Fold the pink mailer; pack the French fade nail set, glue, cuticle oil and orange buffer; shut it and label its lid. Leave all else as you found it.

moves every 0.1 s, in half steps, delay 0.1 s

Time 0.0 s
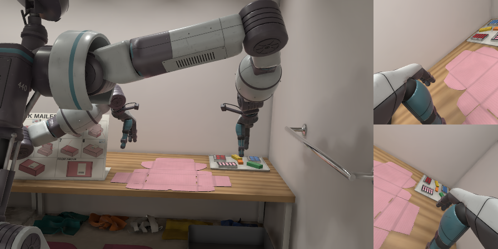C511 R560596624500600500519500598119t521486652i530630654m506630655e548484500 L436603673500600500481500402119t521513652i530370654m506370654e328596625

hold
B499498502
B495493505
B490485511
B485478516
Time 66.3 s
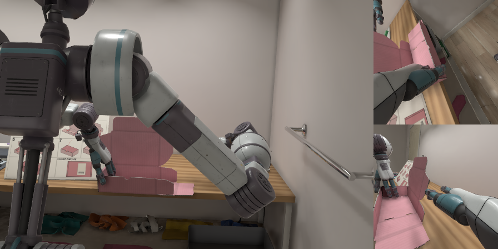C511 R515616629453588495437471572060t589608607i547681615m508694620e548600507 L407623607452585521413456476029t589392607i543348641m508338649e297553599

R518512517512478474500
R517512516510478475500
R517512516509478473500
R517512516511476472500
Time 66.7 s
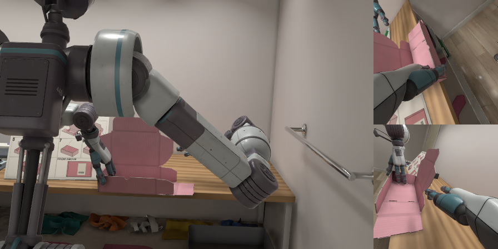C511 R520619632472596496421479558060t589608607i547681615m508694620e552595513 L407623607452585521413456476029t589392607i543348641m508338649e297553599

R517512516512476474500
R518512515512478474500
R518512515512478474500
R517514516510476475500
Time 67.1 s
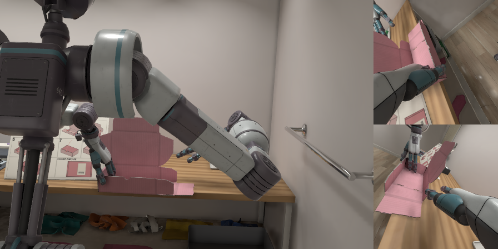C511 R524621635492600502410492542060t589608607i547681615m508694620e555590518 L407623607452585521413457476029t589392607i543348641m508338649e297553599

R517514516510476475500
R516516514512478474500
R509522511512478474500
R496530509510480478500
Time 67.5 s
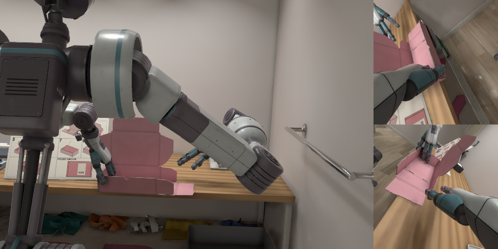C511 R528624638510599511404507526060t589608607i547681615m508694620e557587521 L407623607452585521413457476029t589392607i543348641m508338649e297553599

R477540505
R462546500501498495500
R472532501
R489514502500500500500
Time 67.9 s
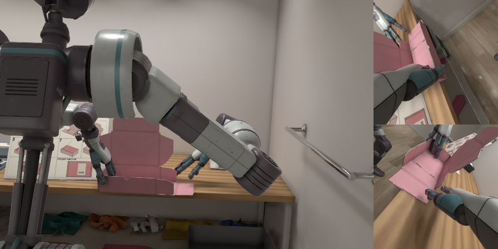C511 R523631638518597516403514519060t589608607i547681615m508694620e556588520 L407623607452585521413457476029t589392607i543348641m508338649e297553599

hold
hold
hold
hold
hold
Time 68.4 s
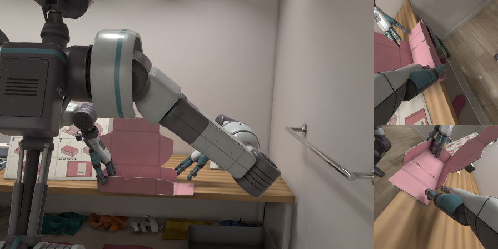C511 R523632638517597516403514519060t589608607i547681615m508694620e555589520 L407623607452585521413456476029t589392607i543348641m508338649e297553599

R502504503
hold
hold
R499502498
R494506475
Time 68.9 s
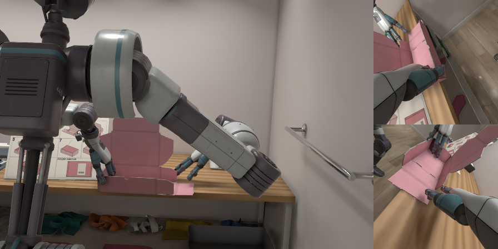C511 R523632638517597516403514519060t589608607i547681615m508694620e555589520 L407623607452585521413457476029t589392607i543348641m508338649e297553599

R489508451500498500500
R481508439500494500500
R480504440498490501500
R478502445497484499500
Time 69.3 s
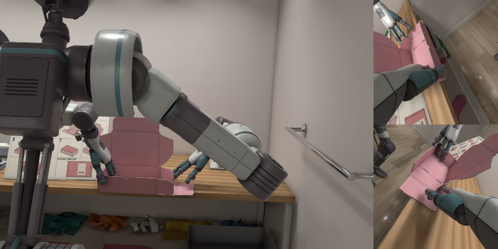C511 R520633627517597516402514517060t589608607i546681615m508694620e558588512 L407623607452585521413457476029t589392607i543348641m508338649e297553599

R476496456501478497500
R465486474503480489500e505492492
R456478489504486484500
R445476498502492485500
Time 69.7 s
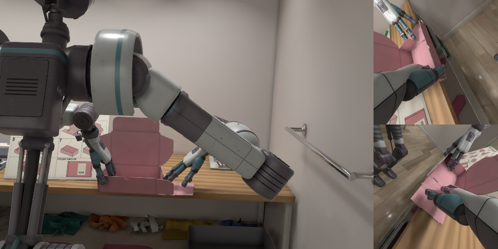C511 R514630619520596521402520505059t589608607i547681615m507693621e560585505 L407623607451585521413456476029t589392607i543348641m508338649e297553599

R440482501502500487500m501501499
R443490502500512493500
R449498501499522498500m501501498
R463502501500526500500
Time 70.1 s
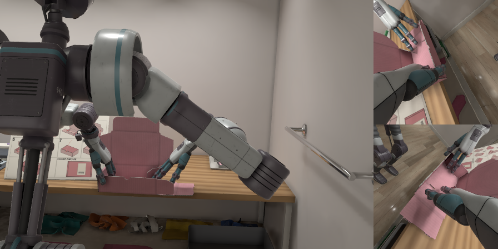C511 R503626618529594521404528509059t589608607i547681615m508694621e559586510 L407623607452585521413457476029t589392607i543348641m508338649e297553599

R475504501501524502500m500501498
R488502500501514502500m499501499
R497502502
hold
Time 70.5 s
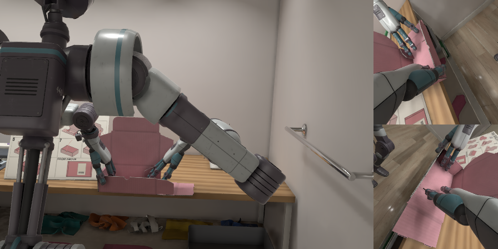C511 R498626618531594517406527522060t589608607i547681615m509694620e556590510 L407623607452585521413457476029t589392607i543348641m508338649e297553599

Rm498501500
R501498502
R504472491498496501500
R510444478498490501500e522472494 Lm502502501
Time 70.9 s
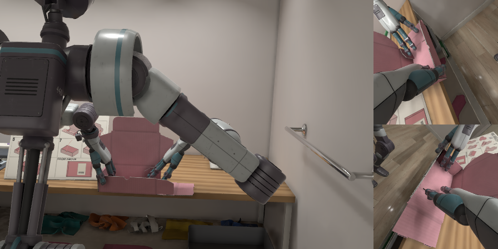C511 R498625617531594517406527521060t589608607i547681615m508695620e556590510 L407623607452585521413457476029t589392607i543348641m508338649e297553599

R525428475499492503500e530462484
R541436475498498508500e532460471
R569470474497500514500m500500499e528466446
R588508472495500519500m501500500e518478426
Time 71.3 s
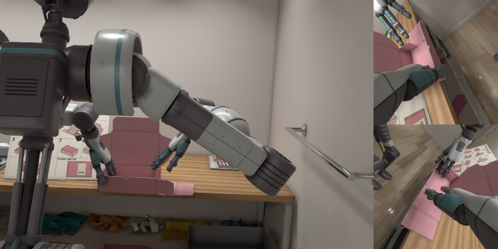C511 R504612611526595518404523517060t589608607i547681615m507694620e562583506 L407623607452585521413457476029t589392607i543348641m508338648e297553599

R599528470496496516500e510486424
R600530467496492509500e504488434
R595530463498488504500
R585532460497488499500
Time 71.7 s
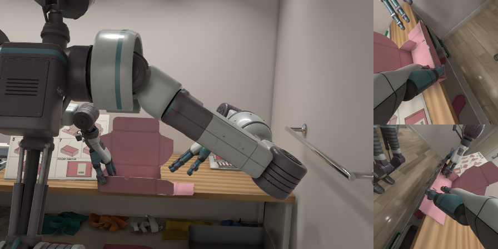C511 R524616604515597517402513513059t589608607i547681615m508694621e564579491 L407623607452585521413456476029t589392607i543348641m508338648e297553599

R555546445498488497500
R521558431498490497500 Lm503502502
R487562428499492498500
R466554441499494498500 Lm503501502
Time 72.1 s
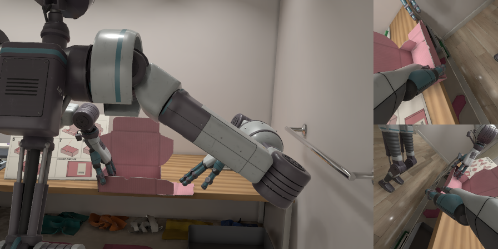C511 R533626591514597518401513504060t589608607i547681615m508694621e562580478 L407623607452585521413457476029t589392607i543348641m508338649e297553599

R447538467497496499500
R442522493
R459510506
hold
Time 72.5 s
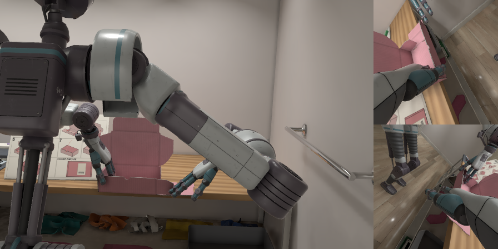C511 R523633585514597518401514502060t589608607i547681615m508694621e558583470 L407623607452585521413457476029t589392607i543348641m508338650e297553599

Lm503502500
hold
hold
hold
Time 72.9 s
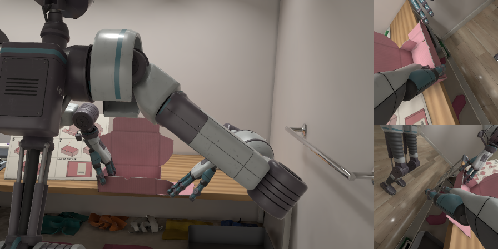C511 R522633585514597518401514502060t589608607i547681615m508694621e558583471 L407623607452585521413457476029t589392607i543348641m508338649e297553599

R500502531e503508528
R498502558e508510556
R491502573
R484504573
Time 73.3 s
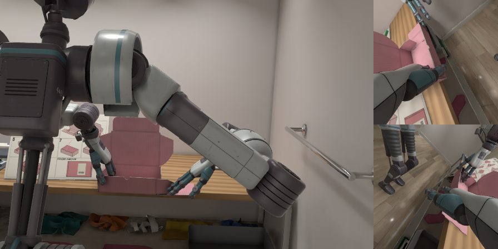C511 R521633592514597518401514502060t589608607i547681615m509694621e559585477 L407623607452585521413456476029t589392607i543348641m508338648e297553599

R475504567m498500500
R468500562
R461496559502502496500m497500499
R457490552503502493500e487520555
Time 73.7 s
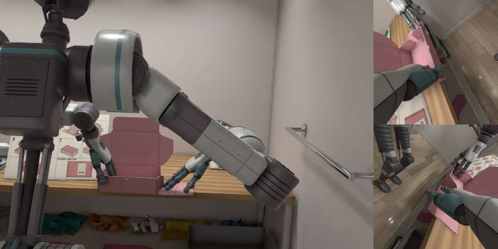C511 R515633605514597518401514501059t589608607i547681615m509693622e560586492 L407623607452585521413456476029t589392607i543348641m508338648e297553599

R453480538506504487500m498502496e489514544
R449474524507504481500m499504494e492508537
R443478514505500485500m497505492
R436486506502496492500m498505491 Lm503502502
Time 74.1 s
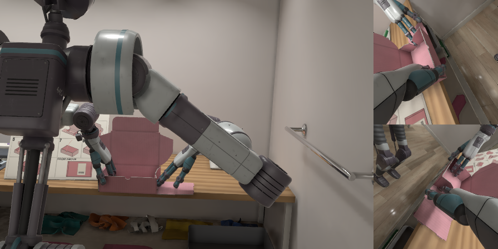C511 R506628612525594521403525504058t589608607i547680616m508691625e558589502 L407623607451585521413456476029t589392607i543348641m507338648e297553599

R439496493501492497500m500504494
R449500482500488500500m501502497
R471502483
R490502495501496502500i500501498m501502497 Lm504502502
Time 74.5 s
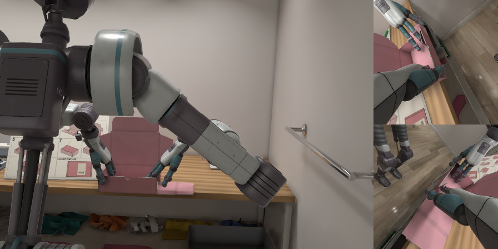C511 R494626610526594524404528498058t589608607i547680616m507692624e556591507 L407623607452585521413457476029t589392607i543348641m507338649e297553599

hold
hold
Lm504502501
R500500504
R505478516498504501500
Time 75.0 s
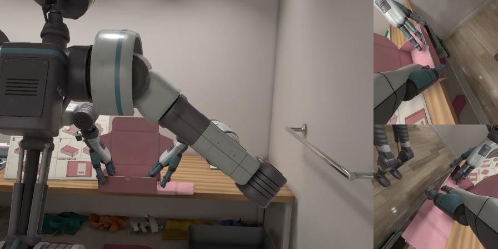C511 R494626610526594524404527497058t589608607i546681614m508691624e556591506 L407623607452585521413457476029t589392607i543348641m507338650e297553599

R512450528498510501500e500494531
R522430521498514501500i501500500e508486525 Lm505502501
R530428503499516503500e518476503
R546454479498522508500e521478457 Lm504502500
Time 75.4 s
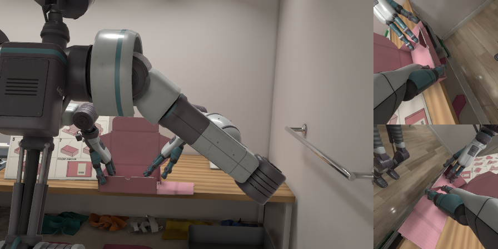C511 R496617613526594522404526503058t589608607i547681614m508691624e556590510 L407623607452585521413457476029t589392607i543348641m508338649e297553599

R558492457498526515500i500500501e515488413
R564516447497528518500e504500392
R564520447497528518500e491510393
R556516457498526515500 Lm505502502
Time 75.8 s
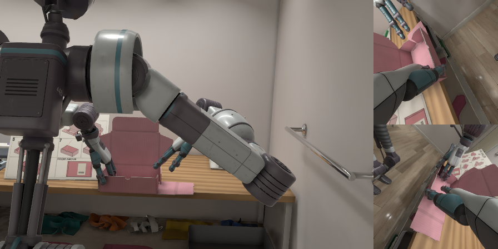C511 R507612605520596517403517520058t589608607i547681614m508691624e559587496 L407623607452585521413457476029t589392607i543348641m507338648e297553599

R545518463497522511500
R528510481499514505500
R510506494
Lm505503502
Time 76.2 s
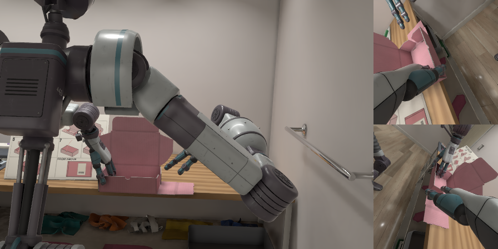C511 R516615596513598513407508535058t589608607i547681615m508691624e555590480 L407623607451585521413456476029t589392607i543348641m507337648e297553599

hold
R502502503i500498502m500501498
R513512490501504509500i499495507m500497503
R528522473504512518500i499491510m500493507
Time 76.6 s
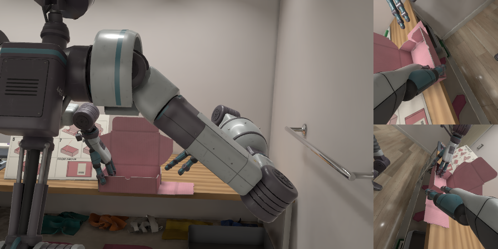C511 R516615596514598513407508535058t589608607i547680616m508691625e555590480 L407623607452585521413457476029t589392607i543348641m508338648e297553599

R539532460508516525500i498489512m500491509 Lm504503502
R544536457511518529500i498487512m500492507
R548546456512516530500i498486512m500493505
R551554462510514531500i499494505m500494503
